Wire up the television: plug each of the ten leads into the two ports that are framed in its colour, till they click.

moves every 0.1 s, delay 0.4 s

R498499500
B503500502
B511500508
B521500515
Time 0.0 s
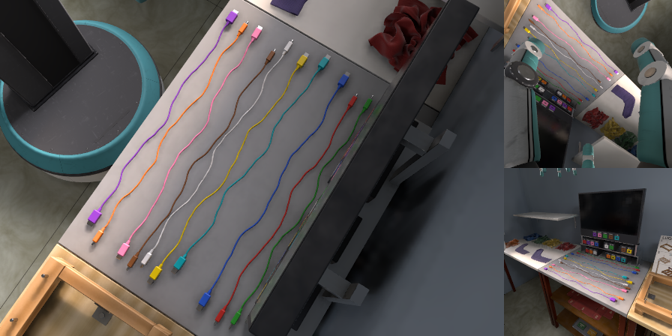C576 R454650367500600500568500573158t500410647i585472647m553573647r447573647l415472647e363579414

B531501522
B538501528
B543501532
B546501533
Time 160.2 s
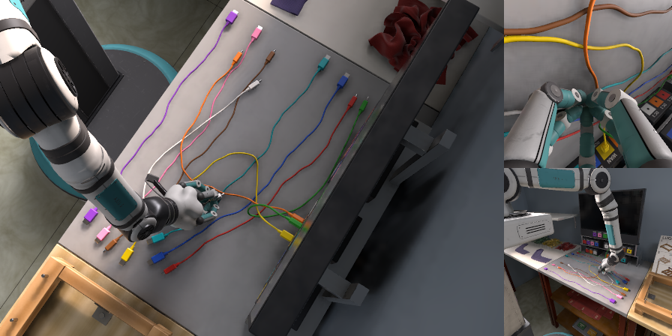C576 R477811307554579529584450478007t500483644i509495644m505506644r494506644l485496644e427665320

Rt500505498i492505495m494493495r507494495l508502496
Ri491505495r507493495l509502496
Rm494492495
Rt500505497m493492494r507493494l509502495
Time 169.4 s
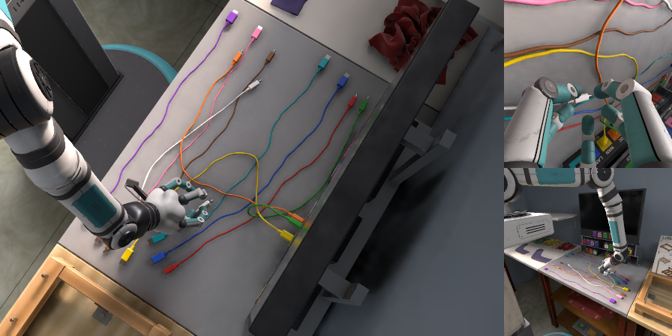C576 R467805305552579533586451485037t500474646i525492646m516522646r485521646l474491647e421660317

R502498499500495500500
R501499499500495500500
R501499499500495500500
hold
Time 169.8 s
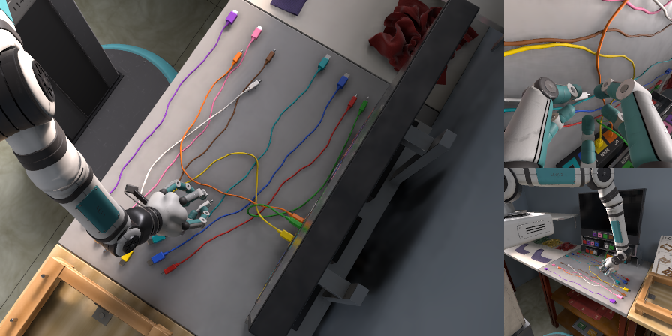C576 R468804304549579537586450491037t500474646i525492646m516522646r485521646l475492646e421661317

R500498500
hold
hold
hold
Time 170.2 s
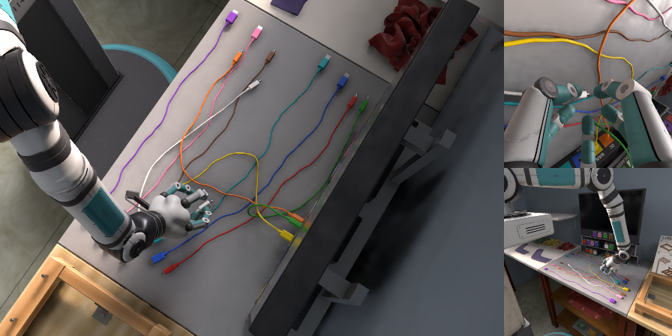C576 R469804304547579540587450497037t500474646i525492646m516522646r485521646l475492646e422662317

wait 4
R501501501500501500500t500498500i502499500m501501500r499502500l498499500
R503502500499503500500t500496500i504499500m502503500r498503500l497499500
R505504501499503500500r498503500
R505504501500503500500
R505505502500503500500
R505506503
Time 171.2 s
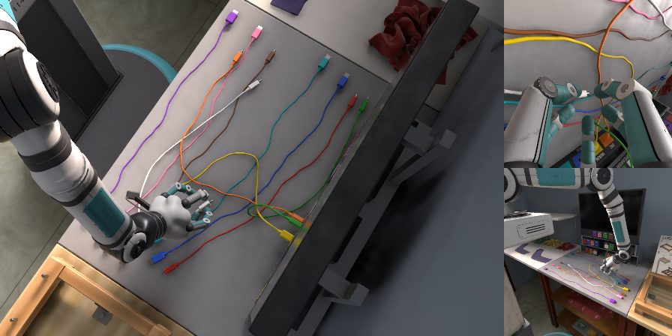C576 R470805303548579539587450495040t500472646i526492646m517522646r484522646l473491646e422662318

R505507503500502500500
R505506503t500501500i499500500m499499500r501499500l501500500
R503504502t500505500i496501500m497496500r503496500l504501500
R500503502
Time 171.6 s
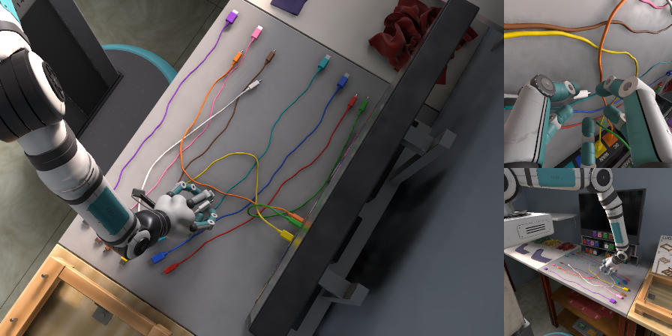C576 R472807304549579537586450492044t500470646i528491646m518524646r483524647l472491646e423665318

R499502501t500505500i496501500m497496500r503496500l504502500
R499502501t500505500i495501500m497496500r503496500l504502500
R500502501m497496500r503496500l505501500
Rt500504500i495502500m497496500r503496500l505501500
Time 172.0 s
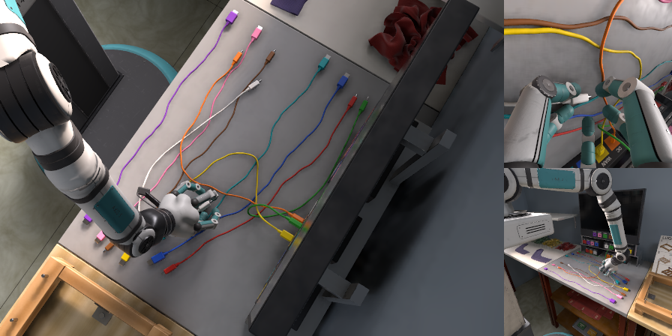C576 R474810304549579536586450491037t500474646i526492646m516522647r485522647l475492646e424667319

R500501501t500498500i495502500m497496500r503496500l505501500
Ri495502500m497496500r503495500l506501500
Ri495502500m497496500r503495500l506500500
Ri495502500m497496500r503495500l507501499
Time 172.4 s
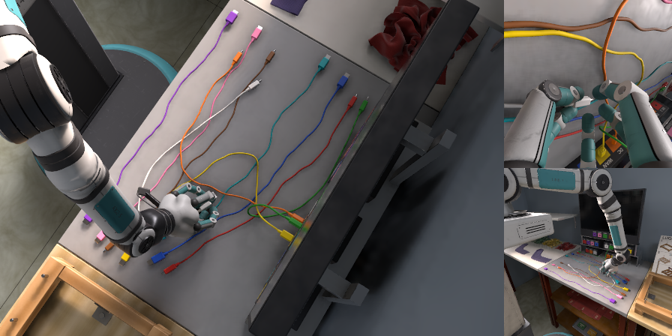C576 R473811304549579536586450491026t500479646i521493647m513517647r488517647l478494647e424668319

Ri495502500m497496500r504495500l508501499
Ri495502500m497495500l509501499
Rt500499500i497501498m498498498r502498498l506500497
Rt500503499i493502495m495494495r505494495l511501494
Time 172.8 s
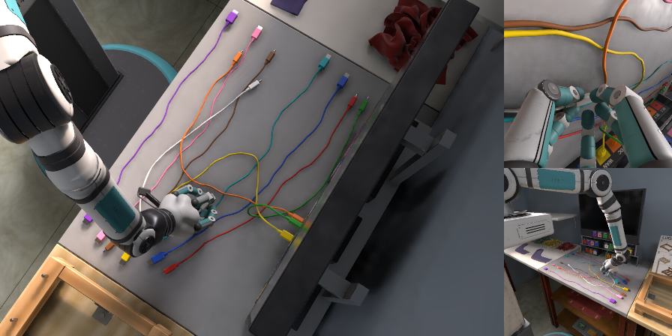C576 R474811304549579536586450491019t500479645i515495647m509513647r491512647l481496648e424668319

Rt500507497i488504491m492490491r508490491l515502490
Rt500509496i487504492m492489491r508489491l516502490
Rm492490493l516501491
Rr507492494
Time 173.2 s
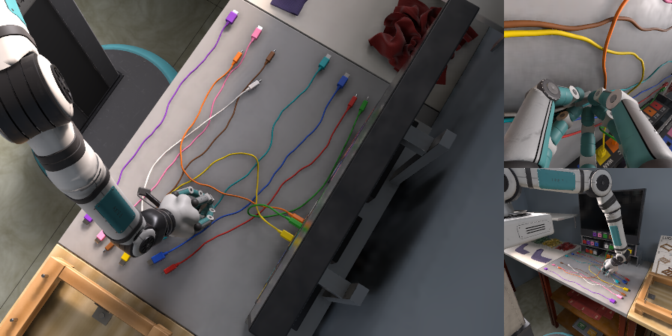C576 R474811304549579536586450491013t500479645i512496646m507509646r494508646l485498647e424668319

Rt500506497l516500491
Ri489506493l516499491
hold
hold
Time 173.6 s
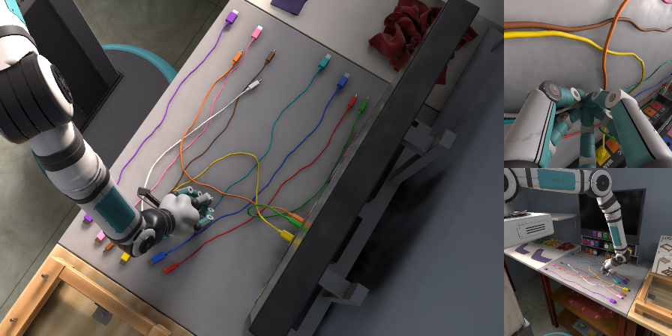C576 R473811305549579537586450491007t500481644i509495644m506506644r495505643l485499647e424668319

hold
R498490499
R497480498500501499500t500510495i485507490m490489490r509489491l521501488
R497470498500503499500t500511494i486508489m489488489r510489489l522501487
R499464499501506498500i486509490r510489490
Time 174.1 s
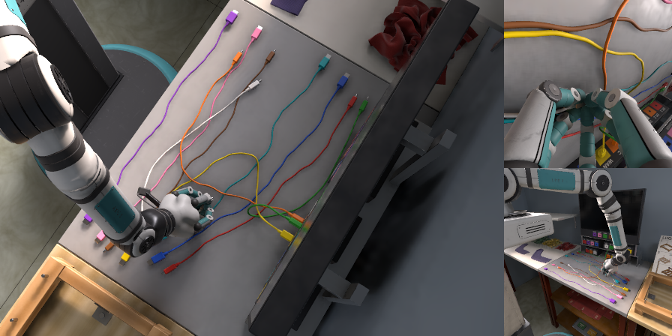C576 R474811305549579537586450491007t500481644i509495644m506506644r495504644l485499647e424668319

R504464500502511497500
R509469502503515497500t500510495l523503486
R513476504503517496500
R514483505502518495500
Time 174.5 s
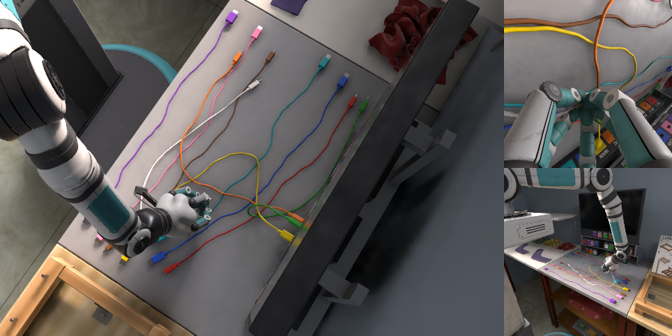C576 R473802303551578535585449488005t500482644i506493643m506505644r496503643l485499647e423657318

R514487507502518495500
R513487507502517495500
R513488507502517495500
R512489508501518495500
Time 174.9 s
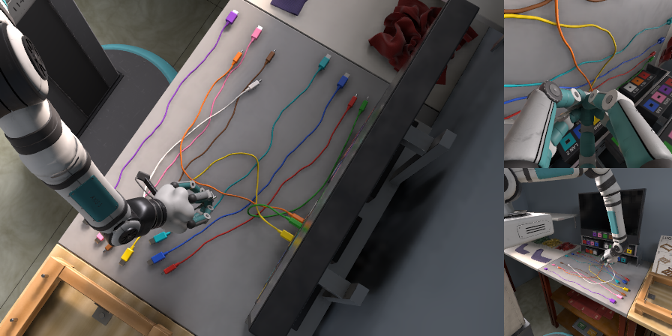C576 R478790304562574525577446467005t500482644i505494643m507505644r496503643l486500646e423647321

R512489509501518495500
R512489508501518495500
R511489508500518495500
R511487508499518495500
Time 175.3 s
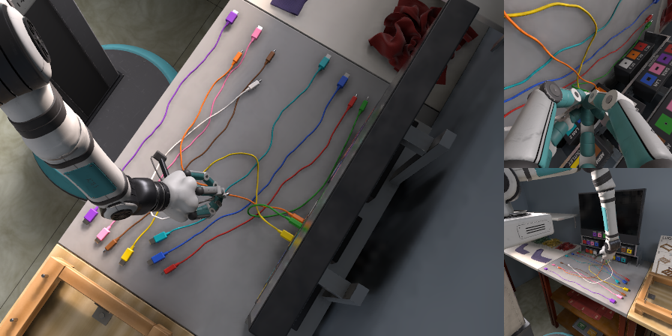C576 R484784306572569509562442447005t500482644i505494643m507505644r496503643l486500646e427642324

R512486508499518495500
R512486509499518495500
R513486508499518495500
R514485507499518495500
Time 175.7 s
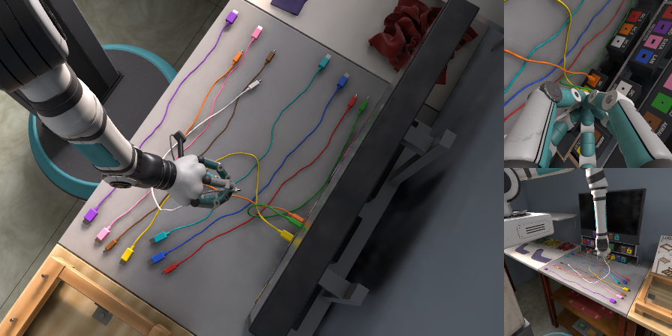C576 R489780309576564489541439432005t500482644i505494643m507505644r496503643l486500646e434638329

R516486506498518495500t500511494l522501486
R517488506497518495500
R519492504497518495500
R521499503497518495500
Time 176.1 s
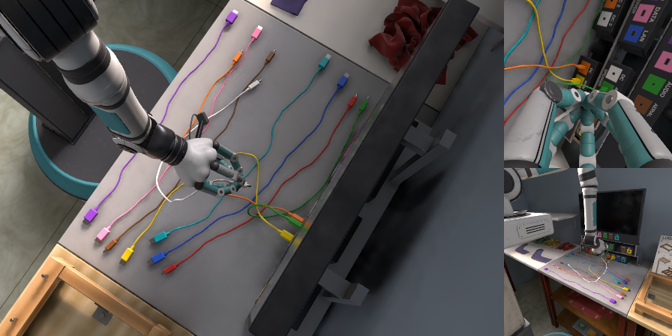C576 R495774312575558468517436425005t500482644i505494643m507505644r496503643l486500646e444635339

R523515500498516496500
R525528496498513497500
R527527491498510498500
R527518488499507499500
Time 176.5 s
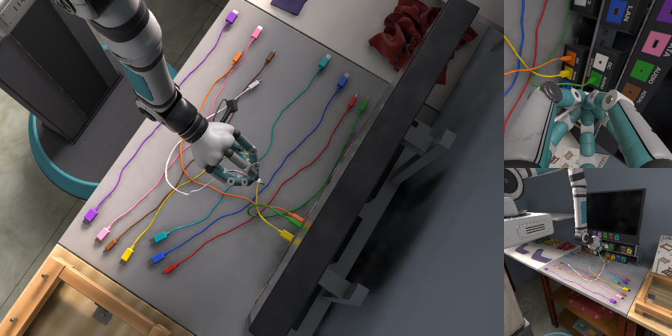C576 R503769314568551447493433426005t500482644i504494643m507505644r496503643l486500646e455637353

R522510488
R515507491500501500500
R507503494
hold
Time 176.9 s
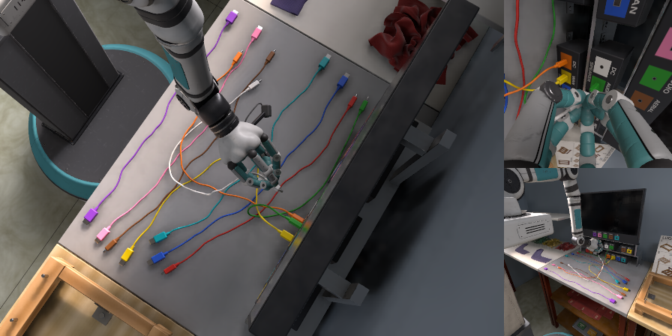C576 R515779311559547434477432431005t500482644i504494643m507505644r496503643l486500646e463650360

hold
hold
hold
hold
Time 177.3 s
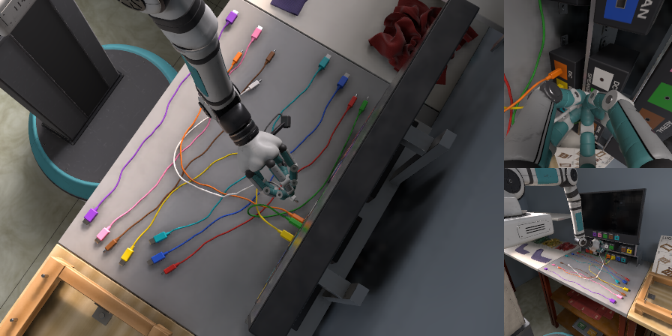C576 R521782308558547433476431431005t500482644i504494643m507505644r496503643l486500646e464653360

R498499499
Rl522500487
hold
hold
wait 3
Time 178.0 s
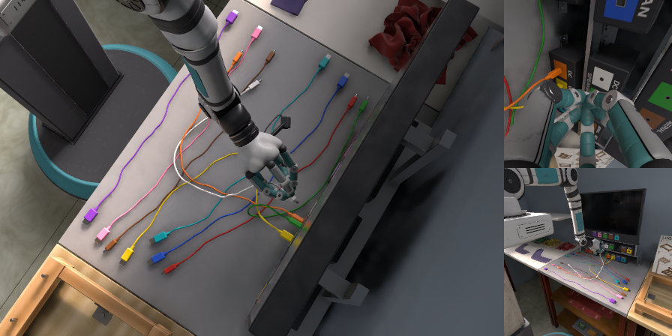C576 R521782308558547433476432431005t500482644i504494643m507505644r496503643l486499646e464653359

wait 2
R501498498500498501500
R503497497501496502500
R506496496501495503500
R506497495501494504500
R506497495501494504500
R507497495501495503500
R507497495501496502500
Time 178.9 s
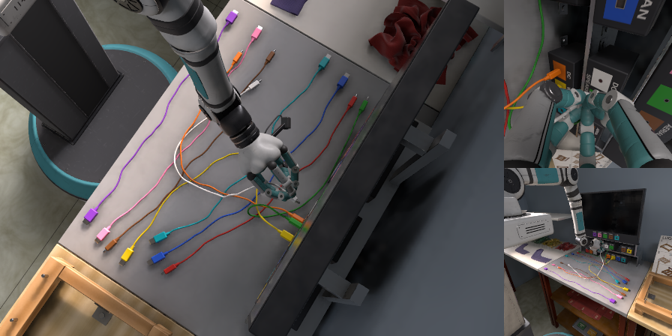C576 R522782307559549436480432430005t500482644i504494643m507505644r496503643l486499646e463652358

R507498495
R505498496500499501500
R504499497
R503499497
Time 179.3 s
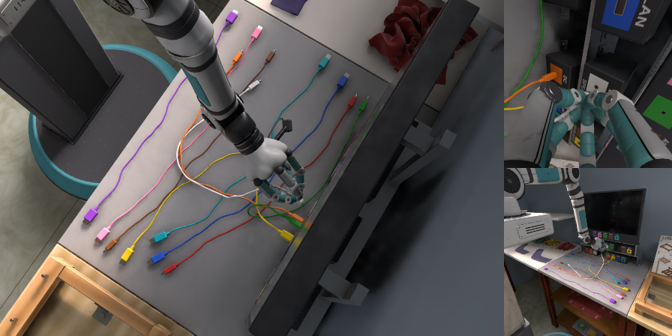C576 R526781305561552441489431428005t500482644i504494643m507505644r496503643l486499646e461650356

R502499498l522503486
R501499498
hold
hold
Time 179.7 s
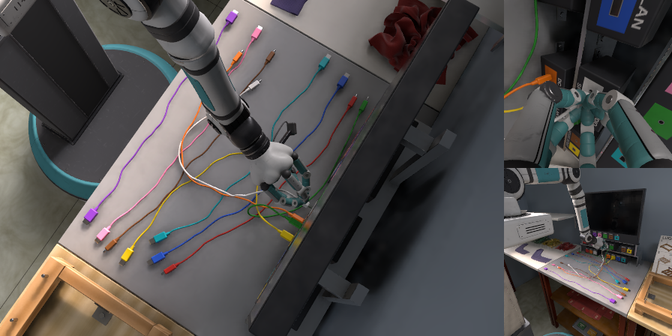C576 R528781304562553442491431428005t500482644i504494643m507505644r496503643l486499646e461651356

hold
R501498498500500499500
R501497497
R501498498
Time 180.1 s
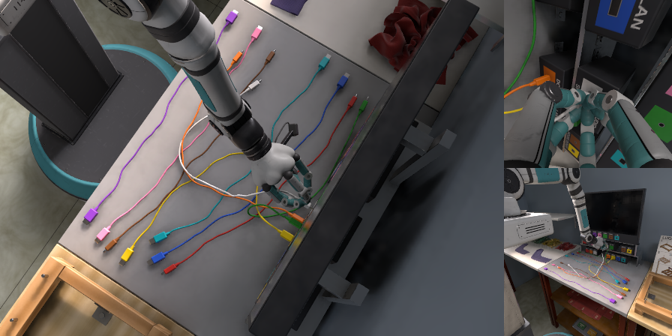C576 R529781303561554442492432428005t500482644i504494643m507505644r496503643l486500646e461651356

R502499499
R503500498
R502500497
R501499496
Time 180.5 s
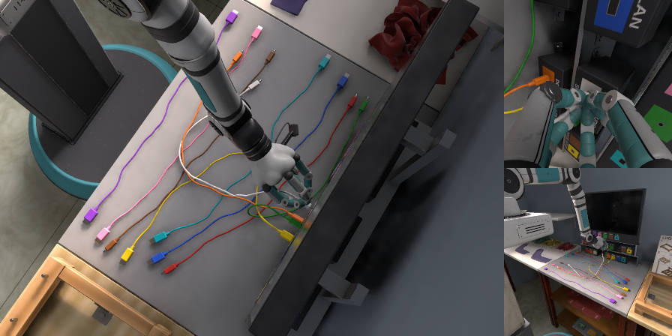C576 R529781303562553442491432427005t500482644i504494643m507505644r496503643l486500646e461651355

R501498496
R502497497
R503497498
hold
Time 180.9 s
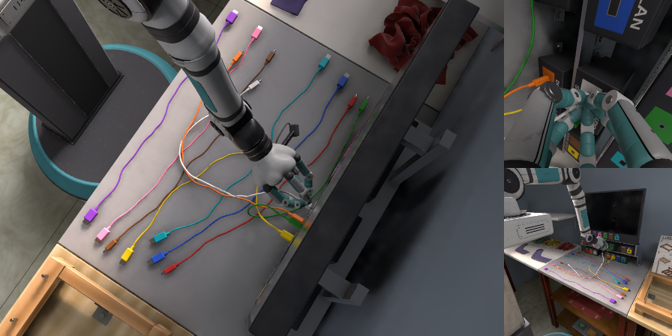C576 R529781303562554442491432427005t500482644i504494643m507505644r496503643l486500646e461651355

R502499498
hold
R502499497t500510495l523501486
hold
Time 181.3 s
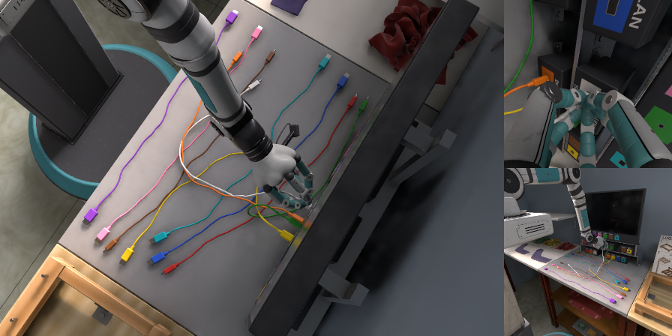C576 R529781303562554442491432427005t500482644i504494643m507505644r496504643l486500646e461651355

hold
Ri489507491m489489490l521503487
R504497496t500505498i495504496m494494496r504495496l511501495
R506497495500500499500t500499500i500500501m499500500r500499500l501500500
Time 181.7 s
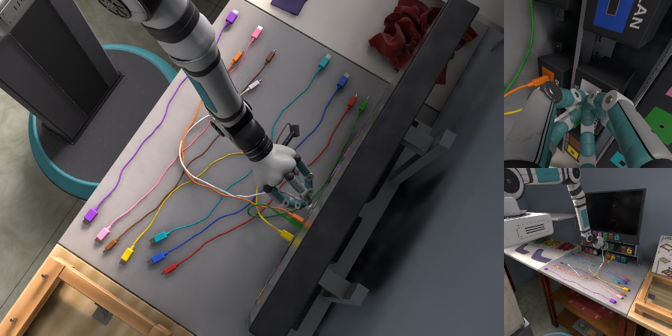C576 R529781303562554442491432427005t500482644i504494643m507505644r496503643l486500646e461651355

R505496495i501500500m500501500r500501500l499500500
R501497498r499501499l500499499
R500496499t500500499i501501499m500501499r500501499l500499499
R500496499t500499500i502500500r499501500l500499500
R500497499t500495500i507499501m503506500r497505501l496498499
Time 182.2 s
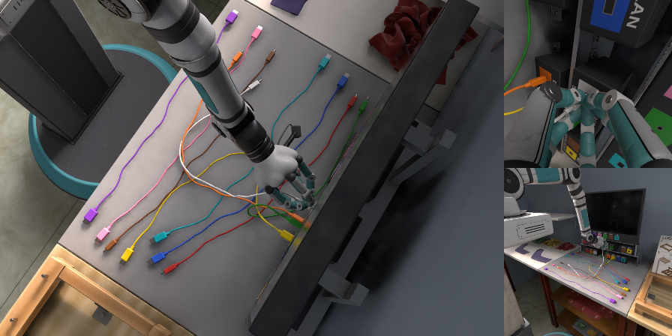C576 R531781302562554442491432427008t500480645i505493643m508506645r496504644l484500647e461651355

Rt500492501i513499503m507513502r494511503l494495500
R498500500499498499500t500493501i514499503m508517503r492513503
R496501501497497497500t500497501i511500503m509518505l497496500
R494502501496496495500t500501501i507500502m509517506l498497500
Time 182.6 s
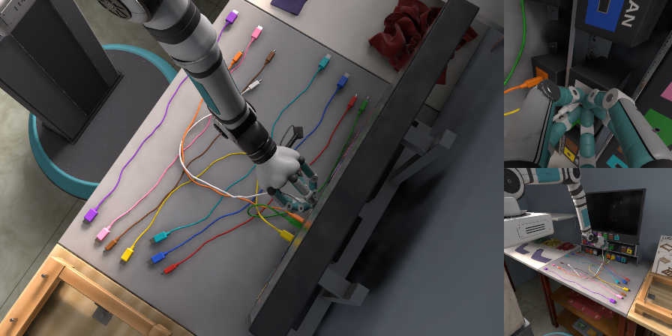C576 R531780301562553442491432427010t500478645i506493643m508506643r494505643l482499647e461651355

R493503502495494494500m509515506r498503501l499497500
R492503503495494494500t500502501m508512505
R492503504495494494500t500502500i502500500l500498500
R492504504495493493500t500502500i501500500m503504502
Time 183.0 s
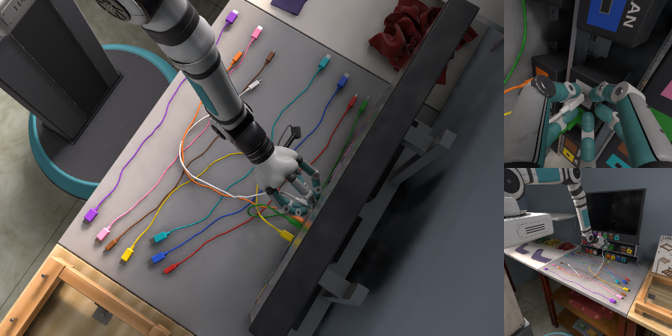C576 R531780302565550443491430429031t500471646i520492646m512517643r487517646l477494647e461653354

R491504504496493493500t500502500i498501500m499497499r501499500l501500500
R492503503496495494500t500505500i494502500m495491498r503496500
R494502502497496495500t500508500i491503500m493488498r505493500
R496501501t500510500i495502500m492488499r503496500
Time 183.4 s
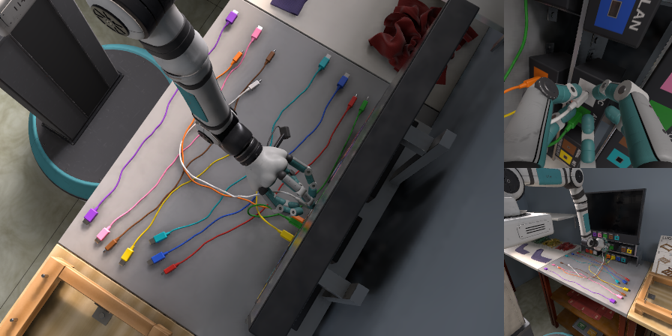C576 R528781303574540446491426434041t500474647i523492647m520529649r486519647l476492647e459659350

Rt500506500i495502500m492489500r503496500
Rt500502499i498501499m498497499r501499499l501501499
Rt500503498i494502497m498497497r504495497l507502498
Rt500507495i489504493m496494493r507491493l512504494
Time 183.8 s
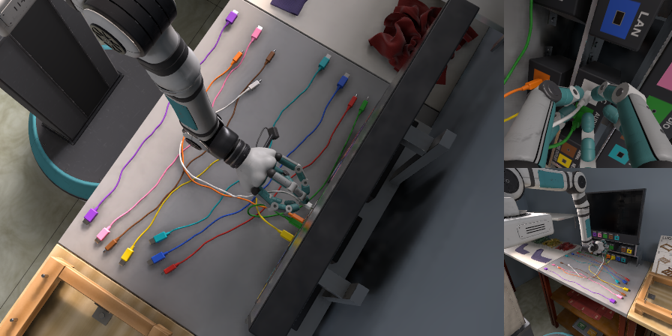C576 R526783305581531450490423437026t500481647i517494647m515521647r489515647l477492647e458664348

Rt500511493i484505490m492489491r510487490l517505491
Ri488504492
R499499500t500506497i493502496m497495497r504494496l507502496
R501499499t500504498i494502497m498497499r503496498l505501498
